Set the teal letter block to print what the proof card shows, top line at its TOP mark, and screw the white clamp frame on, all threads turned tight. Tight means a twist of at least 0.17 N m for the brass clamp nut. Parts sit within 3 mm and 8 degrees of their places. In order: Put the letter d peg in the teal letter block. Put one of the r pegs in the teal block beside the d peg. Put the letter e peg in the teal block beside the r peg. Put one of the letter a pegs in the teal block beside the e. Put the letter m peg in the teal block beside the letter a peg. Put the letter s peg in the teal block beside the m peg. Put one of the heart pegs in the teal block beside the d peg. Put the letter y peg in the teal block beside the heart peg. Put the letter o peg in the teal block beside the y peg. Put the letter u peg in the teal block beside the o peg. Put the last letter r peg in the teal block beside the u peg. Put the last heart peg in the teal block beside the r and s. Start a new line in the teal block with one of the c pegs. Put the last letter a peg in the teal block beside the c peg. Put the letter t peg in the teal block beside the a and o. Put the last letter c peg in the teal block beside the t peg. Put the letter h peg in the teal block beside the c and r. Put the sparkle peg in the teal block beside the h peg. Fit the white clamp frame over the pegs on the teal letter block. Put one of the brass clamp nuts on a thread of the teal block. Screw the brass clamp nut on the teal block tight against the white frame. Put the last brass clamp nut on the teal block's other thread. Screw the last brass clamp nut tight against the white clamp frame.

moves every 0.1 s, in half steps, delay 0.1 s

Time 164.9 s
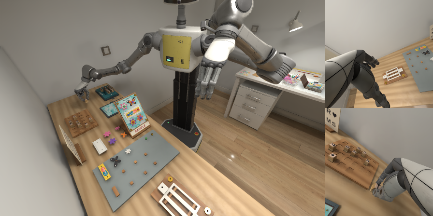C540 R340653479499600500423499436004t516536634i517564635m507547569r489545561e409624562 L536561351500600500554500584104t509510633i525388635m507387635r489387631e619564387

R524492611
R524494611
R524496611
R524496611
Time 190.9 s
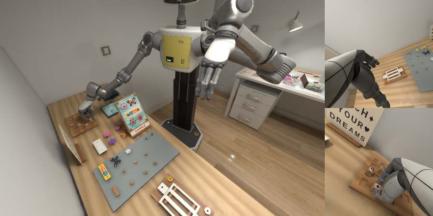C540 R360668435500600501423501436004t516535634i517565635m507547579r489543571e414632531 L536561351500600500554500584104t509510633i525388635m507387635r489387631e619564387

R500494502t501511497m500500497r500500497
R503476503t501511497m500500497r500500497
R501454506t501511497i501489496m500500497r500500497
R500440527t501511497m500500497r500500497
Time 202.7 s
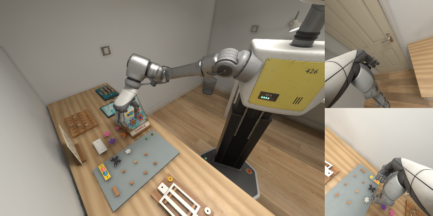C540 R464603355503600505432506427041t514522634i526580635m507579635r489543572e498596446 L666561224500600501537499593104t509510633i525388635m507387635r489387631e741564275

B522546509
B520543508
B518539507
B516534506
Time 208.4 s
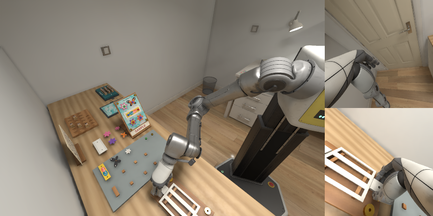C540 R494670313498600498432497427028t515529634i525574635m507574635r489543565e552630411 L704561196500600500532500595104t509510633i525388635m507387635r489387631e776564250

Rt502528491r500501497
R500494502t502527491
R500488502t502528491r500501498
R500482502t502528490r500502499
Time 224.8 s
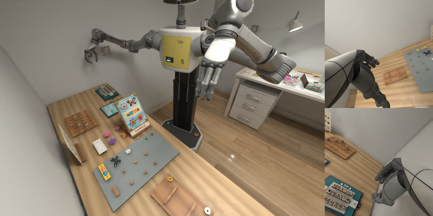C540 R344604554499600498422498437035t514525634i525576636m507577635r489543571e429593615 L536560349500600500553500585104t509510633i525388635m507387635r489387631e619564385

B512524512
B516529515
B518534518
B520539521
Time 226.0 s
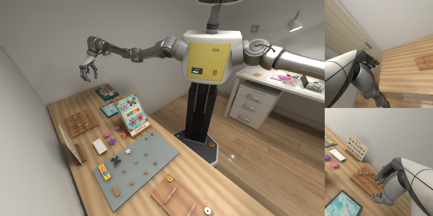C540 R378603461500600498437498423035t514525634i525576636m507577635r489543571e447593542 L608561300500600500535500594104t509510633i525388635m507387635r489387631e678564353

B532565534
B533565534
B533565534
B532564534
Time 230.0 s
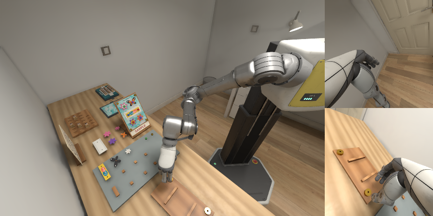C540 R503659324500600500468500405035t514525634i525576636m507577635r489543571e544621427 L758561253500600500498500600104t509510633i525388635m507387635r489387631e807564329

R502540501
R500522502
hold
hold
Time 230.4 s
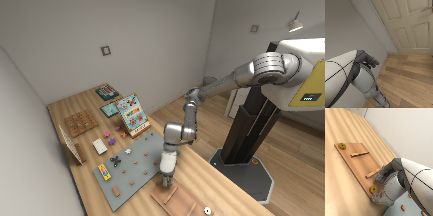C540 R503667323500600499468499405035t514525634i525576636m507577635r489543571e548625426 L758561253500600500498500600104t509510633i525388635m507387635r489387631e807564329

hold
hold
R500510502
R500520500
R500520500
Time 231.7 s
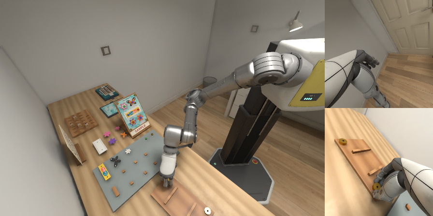C540 R503672324500600499468499405020t515532635i526567636m507568635r489543571e549627426 L758561253500600500498500600104t509510633i525388635m507387635r489387631e807564329

R500498502t501508498i499496499m500497499
R500482502t500508498m500497499r500500497
R500462502t500507498r500500497
R499442502t500506498r500500497e482482500
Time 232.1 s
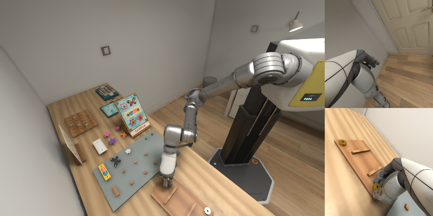C540 R503670323500600499468499405018t516533634i526567636m507567635r489543567e549626426 L758561253500600500498500600104t509510633i525388635m507387635r489387631e807564329

R496422501t500506499r500500497e473474498
R489406498t500507499r500501497
R483394498502500500500t500508498i499495499m500496499r500501497
R479390497t500507498i499496499m500497499
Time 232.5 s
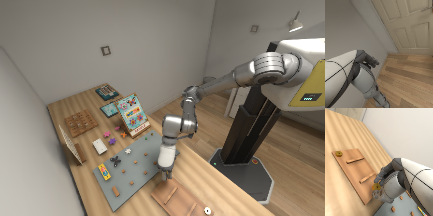C540 R501652323500600499468499405018t516532634i526567636m507567635r489544563e543620427 L758561253500600500498500600104t509510633i525388635m507387635r489387631e807564329

R476388495t500508497i499495498r500501498
R476388493t500510497m500496498
R476390493t500508498r500501499
R476390495t500507499i500496499m500497499r500502499
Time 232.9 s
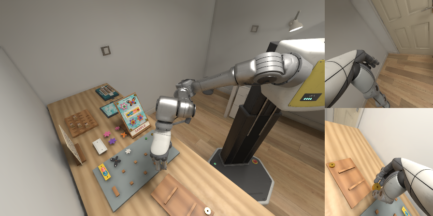C540 R496628322500600500468500405018t516533634i525566635m507567635r489545561e533608424 L758561253500600500498500600104t509510633i525388635m507387635r489387631e807564329

R476392495t500506499i500497499
R481406496t500507498m500498499
R483424498t500507498
R492456500
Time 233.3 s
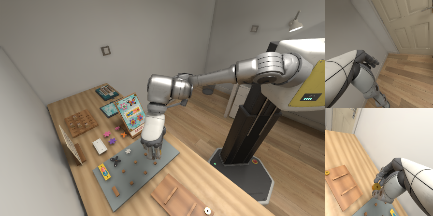C540 R491607320500600500468500405018t516532634i526567635m507567635r489547560e524595420 L758561253500600500498500600104t509510633i525388635m507387635r489387631e807564329

R498484500
hold
hold
hold
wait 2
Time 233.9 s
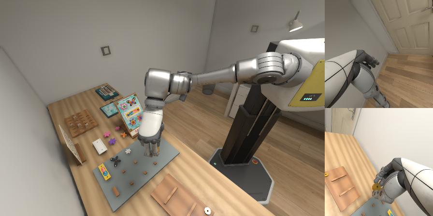C540 R490603320500600500468500405018t516533634i526567635m507567635r489547560e522592418 L758561253500600500498500600104t509510633i525388635m507387635r489387631e807564329

R503498503
hold
R501498504
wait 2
B499499499
B497495497
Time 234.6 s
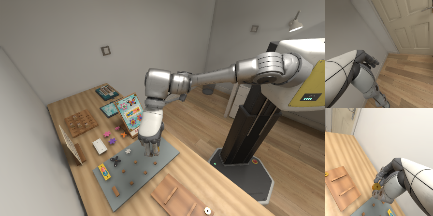C540 R490603320500600500468500405018t516533634i526567635m507567635r489547560e522593418 L758561253500600500498500600104t509510633i525388635m507387635r489387631e807564329

B494489495
B491484492
B488479488
B485473485
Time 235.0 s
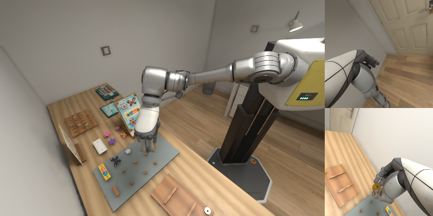C540 R486603325500600500467500406018t516533634i526567635m507567635r489547560e519593423 L752561254500600501499499600104t509510633i525388635m507387635r489387631e802564329

B481468483
B478463480
B476459477
B474455475
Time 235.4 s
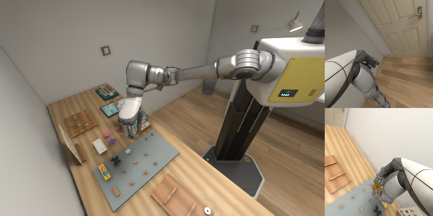C540 R468603342500600500462500408018t516533634i526567635m507567635r489547560e506593439 L731561258500600501505499600104t509510633i525388635m507387635r489387631e785564330

B471452474
B469448472
B467445470
B466443468
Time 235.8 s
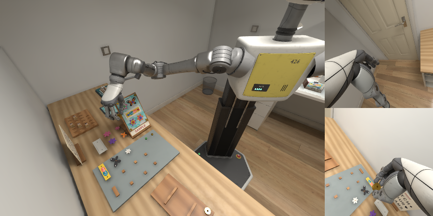C540 R443603371500600500455500411018t516533634i526567635m507567635r489547560e489593463 L698561265500600501513499599104t509510633i525388635m507387635r489387631e758564333

B464441467
B463439466
B463438466
B463438466
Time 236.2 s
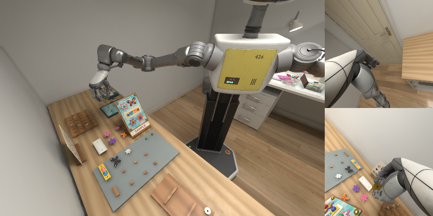C540 R415603409500600500446500416018t516533634i526567635m507567635r489547560e470593496 L658561278500600501522499597104t509510633i525388635m507387635r489387631e725564339

B462438466
B462438466
B463439466
B465441467
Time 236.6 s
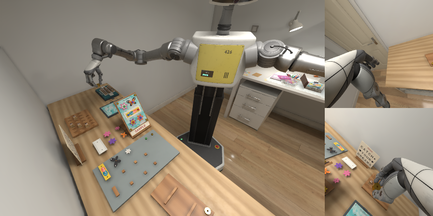C540 R390604451500600500438500422018t516533634i526567635m507567635r489547560e454593533 L618561296500600501532499595104t509510633i525388635m507387635r489387631e691564350

B466443468
B467445470
B469448471
B471451473
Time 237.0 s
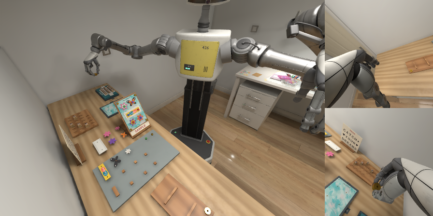C540 R371604493500600500430500428018t516533634i526567635m507567635r489547560e443593568 L583561317500600500541499591104t509510633i525388635m507387635r489387631e661564363

B473454475
B475458477
B478463480
B481468483
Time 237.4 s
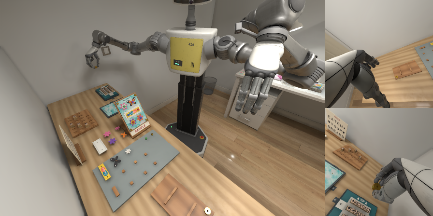C540 R359604528500600500425500434018t516533634i526567635m507567635r489547560e436593596 L556561335500600500548500587104t509510633i525388635m507387635r489387631e637564375

B484473485
B487478488
B491483491
B494489494
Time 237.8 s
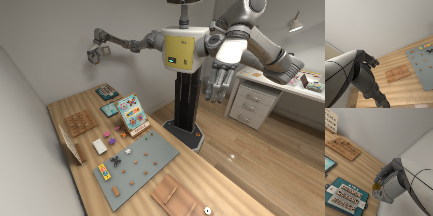C540 R353604549500600500422500438018t516533634i526567635m507567635r489547560e433592614 L541561348500600500552500585104t509510633i525388635m507387635r489387631e624564384

B497494496
hold
hold
hold
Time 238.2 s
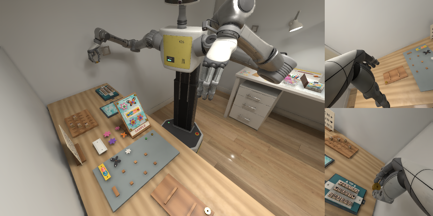C540 R351604555500600500421500439018t516533634i526567635m507567635r489547560e433592618 L537561351500600500554500584104t509510633i525388635m507387635r489387631e620564386

hold
hold
hold
hold
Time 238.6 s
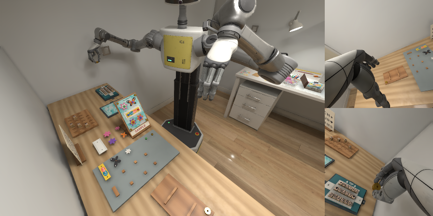C540 R351603554500600500421500439018t516533634i526567635m507567635r489547560e433593618 L537561351500600500554500584104t509510633i525388635m507387635r489387631e620564386

hold
R499526502
R493558504
R489582505
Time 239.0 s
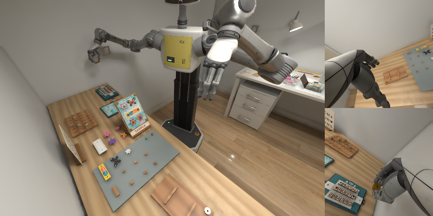C540 R351606555500600500421500439018t516533634i526567635m507567635r489547560e433594618 L538561350500600500554500584104t509510633i525388635m507387635r489387631e620564386

R487596507t501508498i499496499m500496499
R487602507t501509498i499495499
R487604505t501510497m499495498
R487602505
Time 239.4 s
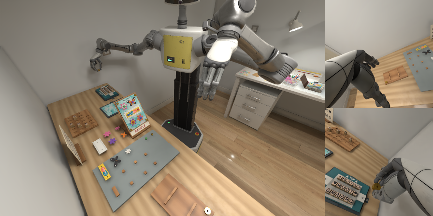C540 R348626556501600500421501439018t516533634i526567635m507567635r489547560e437602617 L537561351500600500554500584104t509510633i525388635m507387635r489387631e620564386

R487602505i499494498
R489596505
R491586504
R493570506
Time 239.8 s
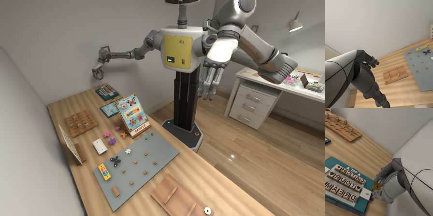C540 R345649556501600500421501438017t516533633i526566635m506567635r489547560e440612613 L537561350500600500554500584104t509510633i525388635m507387635r489387631e620564386

R497554503
R500540502500502502500
R502528501
R502514501t501506499i499496499m501498500
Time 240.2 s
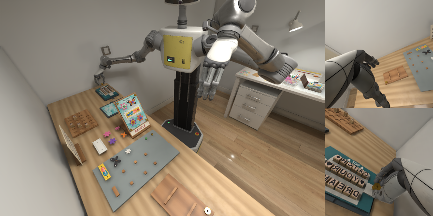C540 R343662557501600500421500439017t516533633i526566635m506567635r489547560e441617609 L537561351500600500554500584104t509510633i525388635m507387635r489387631e620564386

hold
R502498500
Rm500497499
hold
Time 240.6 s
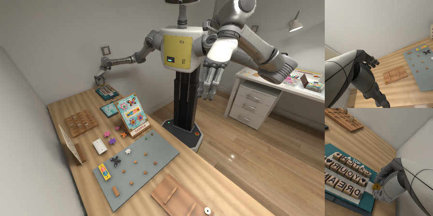C540 R343664557500600500421500439018t516532634i526567636m507567635r489547560e442618609 L537561351500600500554500584104t509510633i525388635m507387635r489387631e620564386

R500500502
R499504504
R500504502
R502504501
R502504501
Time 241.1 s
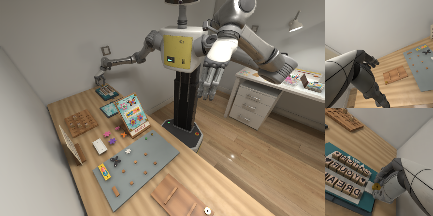C540 R343665557500600500421500439018t516532634i526566636m507567635r489547560e442618609 L537561351500600500554500584104t509510633i525388635m507387635r489387631e620564386

R502504501500508500500
R502504501500546500500e519548469
R502500500500586500500
R502498500500606502500
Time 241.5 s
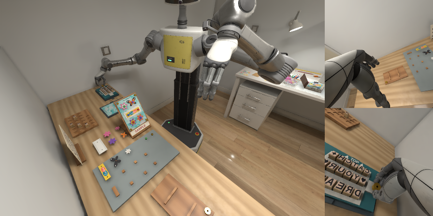C540 R343666557501600500413500451018t516532634i526566636m507567635r489547560e444623606 L537561351500600500554500584104t509510633i525388635m507387635r489387631e620564386

R501498498502610501500t501509498
R501498498502610500500t501510497i499495498m499496498
R502500500502612500500t501510497
R502500500504612499500t501510497
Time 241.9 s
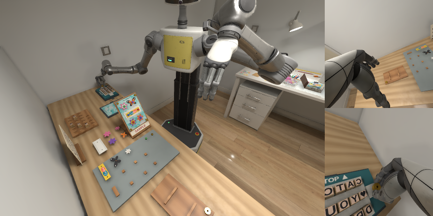C540 R343666557500600499404501529017t516533634i526566635m507567635r489547560e445640585 L538561350500600500554500584104t509510633i525388635m507387635r489387631e620564386

R502498500504610499500i499495499
R502498500504610499500t501510498
R500496500502612500500
R498496500502612500500e423466348
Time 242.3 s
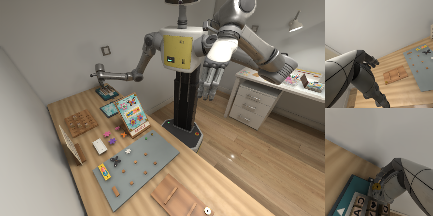C540 R343666557499600499457501590017t516533634i526566635m506567635r489547560e434645558 L538561350500600500554500584104t509510633i525388635m507387635r489387631e620564386

R499496502501612498500e420444328
R502498500501612498500e411416340
R502500500503610497500t501511497i499497499e404390381
R502500500503610497500e399372429
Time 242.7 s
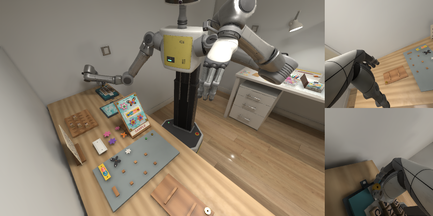C540 R343666558499600498539502592017t516532634i525565635m506566635r489547560e418634525 L537561350500600500554500584104t509510633i525388635m507387635r489387631e621564386

R503500497501602498500e408376475
R503498495501562498500
Rt501510497
Rt500508498
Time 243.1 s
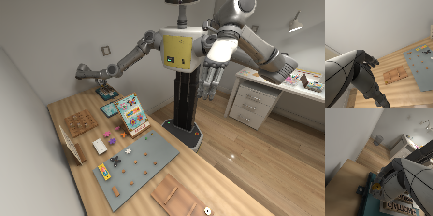C540 R343666557500600500588500547017t516533634i525566635m506567635r489547560e401612517 L537561351500600500554500584104t509510633i525388635m507387635r489387631e621564386

R501498498500500500500t500509498
R502498500t500510497i499495498
Rt500507498i499496499m500497499
R502496500t500502500i500498500m500499500
R500494500t500499500i500501500m500501500e495488495
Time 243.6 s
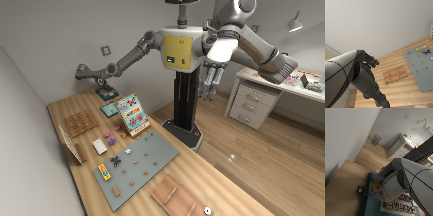C540 R343666557500600501589500546017t516533634i525567635m506567635r489547560e401611517 L537561350500600500554500584104t509510633i525388635m507387635r489387631e621564386

R500494502e492486494
R502496501498494500500t500499500i500501500e499494488
R502496500498454500500t500498500m500500499e524516455
R502498500500412500500t499497500i500503500m500503500e554542423
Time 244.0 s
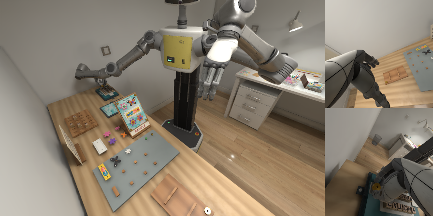C540 R343666557500600500588500548020t516532634i526568636m506569635r489547560e400610515 L537561350500600500554500584104t509510633i525388635m507387635r489387631e621564386

R504498499502394501500t499495500i500506500m500506500r500499503
R504498499502390501500i500506499r500497506
R502498501502390501500i500503500r500497507
R502498501502390501500m501500500r500498507
